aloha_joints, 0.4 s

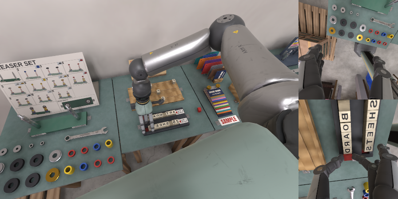R joints 87 30 -112 109 -69 -6 -4, 424 -131 869, -8 1 -100, -99 15 8, 17, tips 0 -19 145, 23 79 145, 0 16 146, -23 79 145. L joints 11 129 -5 127 -71 35 -143, 347 444 1176, 0 0 -100, 0 -100 0, 126, tips 0 76 145, 23 -74 147, 0 -74 147, -23 -74 147. Torso joints 800. Base. Head -23 56. Camera 120 -26 1514, 51 -22 -83, -39 -92 0
[0.192, 2.245, -0.082, 2.217, -1.240, 0.604, -2.489, 1.00, 0.000, 0.076, 0.145, 0.023, -0.074, 0.147, 0.000, -0.074, 0.147, -0.023, -0.074, 0.147, 1.519, 0.530, -1.959, 1.905, -1.202, -0.099, -0.070, 0.13, 0.000, -0.019, 0.145, 0.023, 0.079, 0.145, 0.000, 0.016, 0.146, -0.023, 0.079, 0.145, 0.800, 0.000, 0.000, 0.000, -0.402, 0.978]

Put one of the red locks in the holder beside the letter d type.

[0.193, 2.246, -0.081, 2.217, -1.240, 0.604, -2.489, 1.00, 0.000, 0.076, 0.145, 0.023, -0.074, 0.147, 0.000, -0.074, 0.147, -0.023, -0.074, 0.147, 1.503, 0.529, -1.966, 1.891, -1.189, -0.112, -0.082, 0.01, 0.000, -0.008, 0.141, 0.023, 0.079, 0.145, 0.000, 0.000, 0.140, -0.023, 0.079, 0.145, 0.800, 0.000, 0.000, 0.000, -0.400, 0.977]
